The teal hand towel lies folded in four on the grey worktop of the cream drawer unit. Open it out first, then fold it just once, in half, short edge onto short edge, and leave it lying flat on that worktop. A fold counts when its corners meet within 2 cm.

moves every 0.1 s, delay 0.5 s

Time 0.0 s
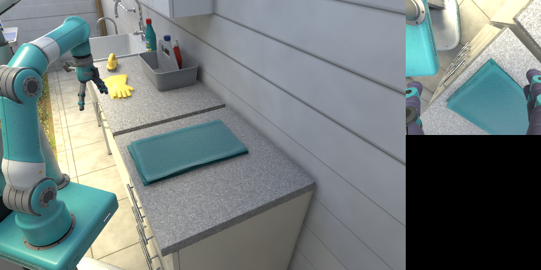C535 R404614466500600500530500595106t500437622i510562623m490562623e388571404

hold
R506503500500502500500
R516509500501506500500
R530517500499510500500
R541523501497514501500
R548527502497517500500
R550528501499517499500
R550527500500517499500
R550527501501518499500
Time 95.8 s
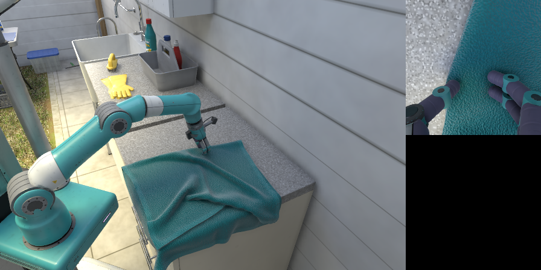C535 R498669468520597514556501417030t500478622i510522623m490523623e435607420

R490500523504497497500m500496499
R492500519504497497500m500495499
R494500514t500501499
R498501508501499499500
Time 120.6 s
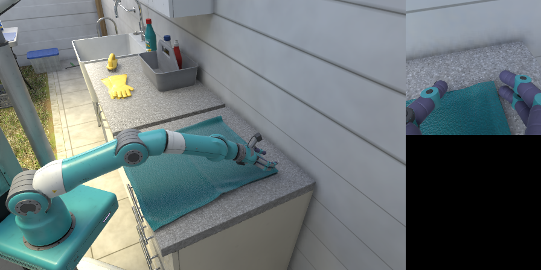C535 R558660442584545529532502405055t500465622i510534623m490534623e450620405

R496496498
hold
R500500500500500501500
R500500500
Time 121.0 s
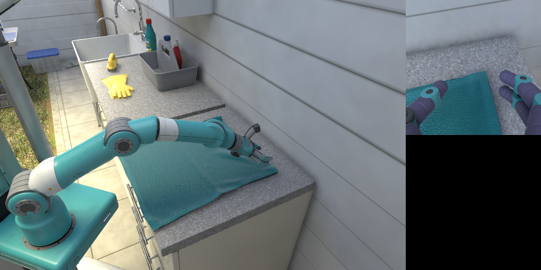C535 R551651437577558526531501405055t500465622i510534623m490534623e446609403

hold
hold
R494501509500498501500t500508500i500492500m500492500
R488501521499496502500t500512500i500488500m500488500
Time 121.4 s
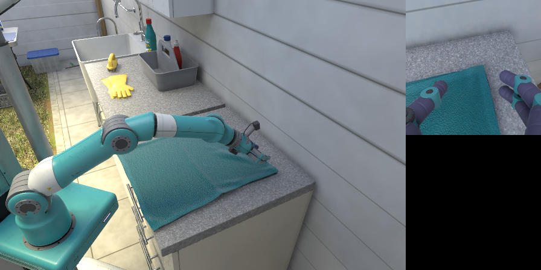C535 R549650436575562525531501405055t500465622i510534623m490534623e445607402

R480501534499494504500t500508500i500492500m500492500
R475502543498492505500t500508498i500494499m500494499
R472502547498491505500t500503500i500497500m500497500
R472502548499491503500t500507499i500495499m500495499
R472503548500491502500t500515495i500488497m500488497
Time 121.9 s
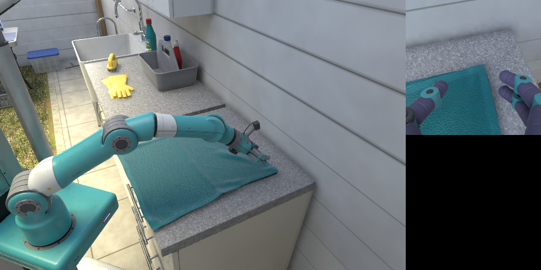C535 R548650438574562525532501405052t500466622i510533623m490533623e444607402

R472504548500491501500t500502500i500498500m500498500
R473505548501491500500t500495502i500502501m500502501
R474505548501491499500i500505502m500505502
R474506548502491498500
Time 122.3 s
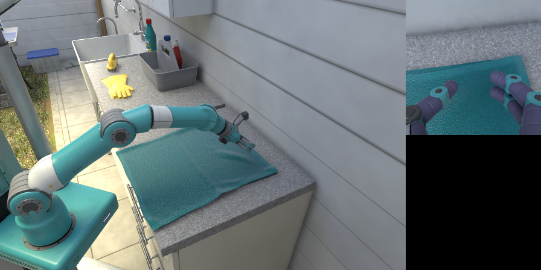C535 R540651452568567530540501408034t500476621i510524623m490524623e441605409

R475507548503490497500
R476508549505490495500
R477509549506491493500
R476510549507491492500
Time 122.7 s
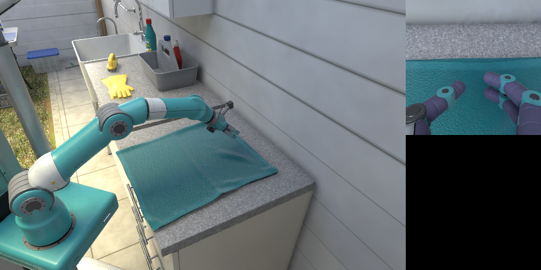C535 R528652472562569538551501414019t500484620i510518622m490518622e437605417

R478511546507492492500
R484516535507494494500
R490521521505497497500
R495522509503499499500
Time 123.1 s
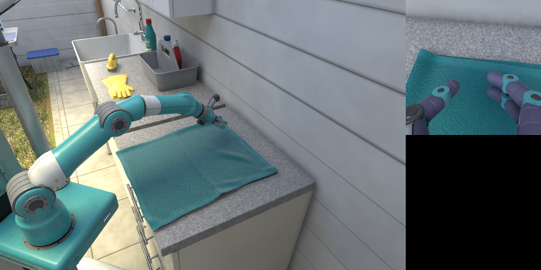C535 R516655495559564550564502423029t500478622i510521623m490522623e433609425

R498519503
R500514500
R501508500
R503504501502500498500
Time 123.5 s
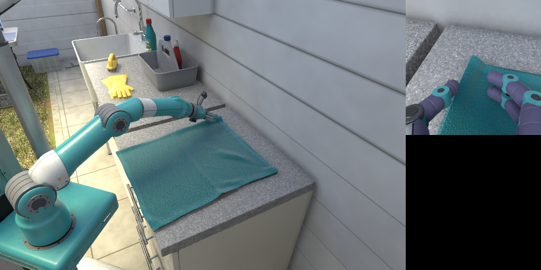C535 R507660514559552562572502430030t500478622i510521623m490522623e430615432

R505502503504500496500
R508501506
R510500509
R509501509
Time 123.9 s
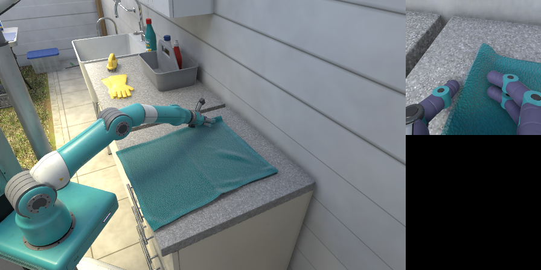C535 R506668516559550564572503431030t500478622i510521623m490522623e430619434

R506501506501500499500
R503500503
hold
Rm500501501
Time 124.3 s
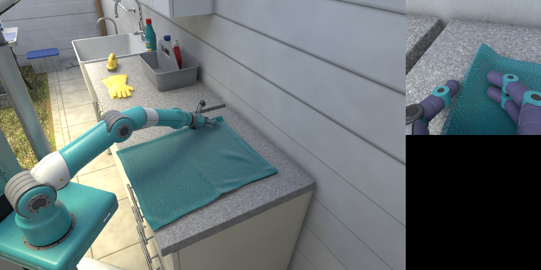C535 R508669518560546565573503431029t500478622i510521623m490521623e431623435

hold
R500499500
R499495499499500501500
R497488497497500503500m500501500
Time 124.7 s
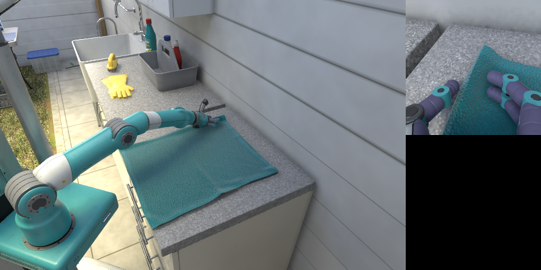C535 R510669520561545565572502431029t500478622i510521623m490521623e432630436

R493479493495500505500m500501500
R488473488493500507500
R483471481490500510500m500499500
R479472475487500512500t500496500i500504500m500503500
R482477463488505516500t500487500i500513500m500512500
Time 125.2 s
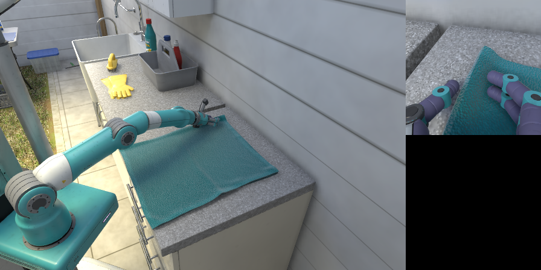C535 R510668520561546565572502431030t500478622i510521623m490522624e432629436

R487482452490511519500t500480500i500520500m500520500
R490485444490514521500t500475500i500526500m500525500
R490486442489515521500t500472500i500527500m500526500
R490486442489516521500t500478499i500523499m500523499
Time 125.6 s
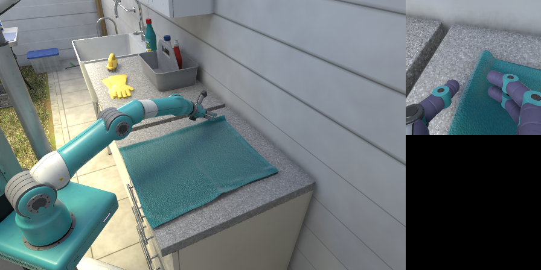C535 R506658515556558560572503431030t500478622i510521623m490522624e430617433

R491486441490517520500t500487499i500514499
R491487440490518519500t500494499
R491489439490519518500t500498500
R492491438491519517500
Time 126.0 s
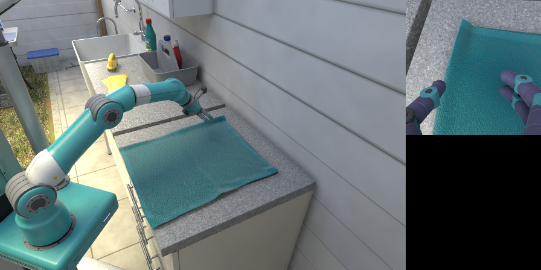C535 R499651497545578544562508422066t500459623i510540624m490540624e427602426

R493492438491519517500
R494494437493518517500
R495495437495518516500
R495497436499519513500
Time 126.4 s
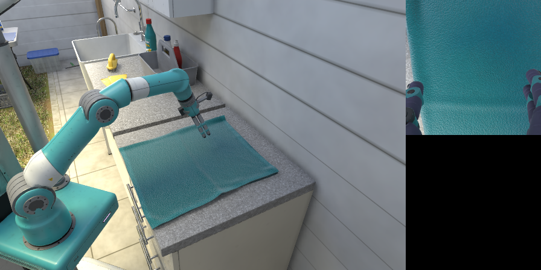C535 R495645472528593523539511408106t500437622i510562623m490562623e428595418

R495499436502519509500
R495500436503519506500
R496501436504519505500
R497502436504518504500
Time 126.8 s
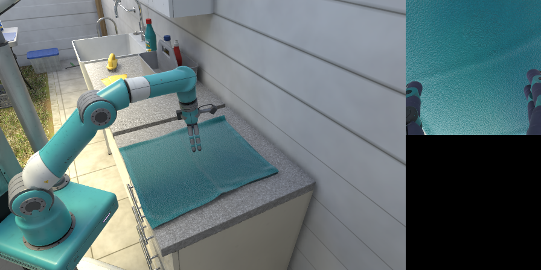C535 R492641446509599507511506401106t500436622i510563623m490563623e430592409

R497502436504518504500
R497501437504518505500
R496502437504518506500
R497503437503518506500
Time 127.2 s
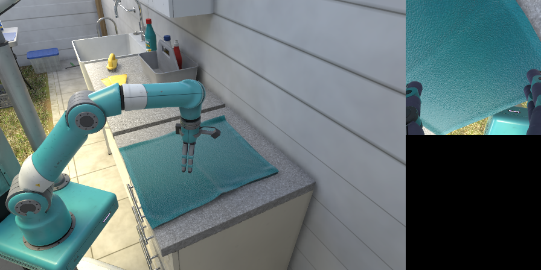C535 R490641419497600509483508402106t500436622i510563623m490563623e429585395

R496505437503518506500
R496509438503518506500
R496515440503517507500
R496523443503517507500
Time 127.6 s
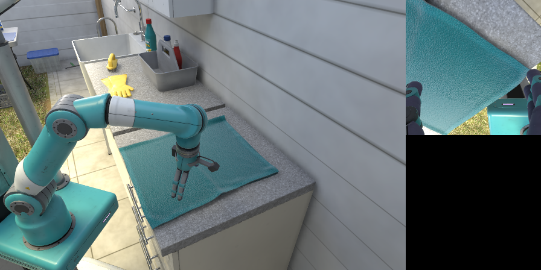C535 R488641393494598517457513411106t500436622i510563623m490563623e426582382

R495530448503517507500
R495529459502514506500
R497522472501510505500
R499512486
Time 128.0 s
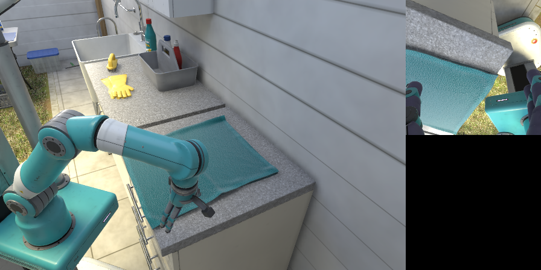C535 R487643366491596525434513426106t500436622i510563623m490563623e429585369

hold
R499500500500500500500
hold
R500500500
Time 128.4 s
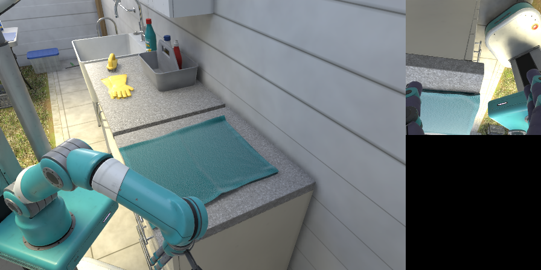C535 R485654345488594532417509444106t500436622i510563623m490563623e433594356

hold
hold
hold
hold
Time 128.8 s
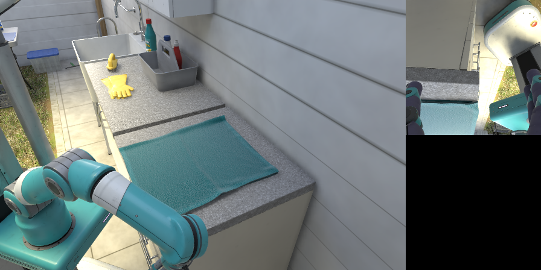C535 R485657341487594533415507448106t500436622i510563623m490563623e434597354

hold
hold
hold
hold
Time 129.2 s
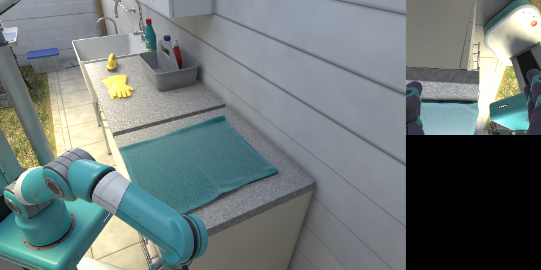C535 R485657341487594533415507448106t500436622i510563623m490563623e434597354

hold
hold
hold
hold
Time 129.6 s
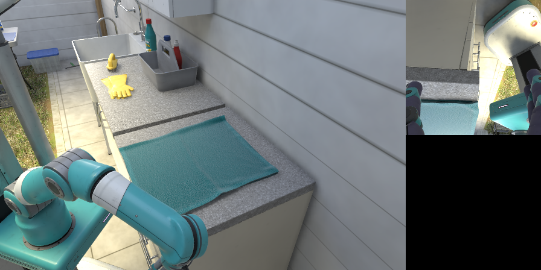C535 R485657341487594533415507448106t500436622i510563623m490563623e434597354

done
